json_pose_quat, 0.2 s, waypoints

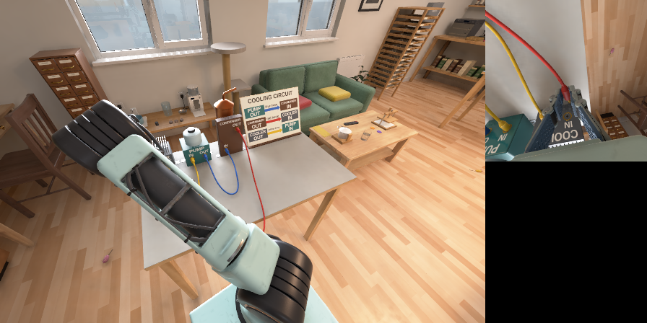R 660 180 76, 28 -3 -96, 9 100 -1, 16. Base. Camera -10 93 704, 62 -38 -69, -52 -85 0
{"arm": {"position": [0.660, 0.180, 0.076], "rotation": [0.144, 0.042, 0.989, -0.010], "gripper": 0.016}, "base": [0.000, 0.000, 0.000]}

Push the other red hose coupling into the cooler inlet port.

{"arm": {"position": [0.682, 0.176, 0.064], "rotation": [0.149, 0.061, 0.987, -0.010], "gripper": 0.000}}
